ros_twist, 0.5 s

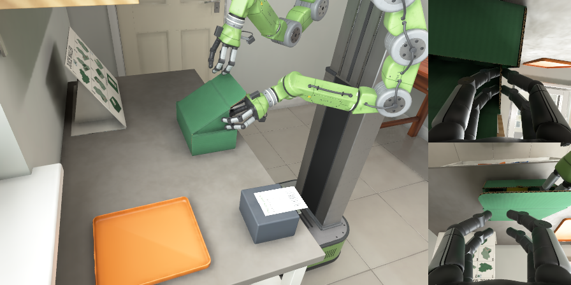R 457 -67 1084, 31 -3 -95, 2 100 -2, 25, tips 18 -21 146, 18 20 146, -18 20 147, -18 -20 146. L 484 95 969, 93 2 -38, -6 99 -11, 0, tips 19 8 146, 18 -6 146, -18 -5 147, -18 8 146. Base. Camera 814 882 1506, -28 -75 -59, -94 33 3

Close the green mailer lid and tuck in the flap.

right_twist: {linear: {x: 0.004, y: 0.054, z: -0.045}, angular: {x: 0.00, y: 0.08, z: 0.00}}
right_gripper: {position: 0.025}
right_thumb: {thumb_x: 0.000, thumb_y: 0.000, thumb_z: 0.000}
right_index: {index_x: 0.000, index_y: 0.000, index_z: 0.000}
right_middle: {middle_x: 0.000, middle_y: 0.000, middle_z: 0.000}
right_ring: {ring_x: 0.000, ring_y: 0.000, ring_z: 0.000}
left_twist: {linear: {x: 0.001, y: 0.001, z: 0.000}, angular: {x: 0.00, y: 0.00, z: 0.00}}
left_gripper: {position: 0.001}
left_thumb: {thumb_x: 0.000, thumb_y: 0.000, thumb_z: 0.000}
left_index: {index_x: 0.000, index_y: 0.000, index_z: 0.000}
left_middle: {middle_x: 0.000, middle_y: 0.000, middle_z: 0.000}
left_ring: {ring_x: 0.000, ring_y: 0.000, ring_z: 0.000}
cmd_vel: {linear: {x: 0.000, y: 0.000}, angular: {z: 0.000}}
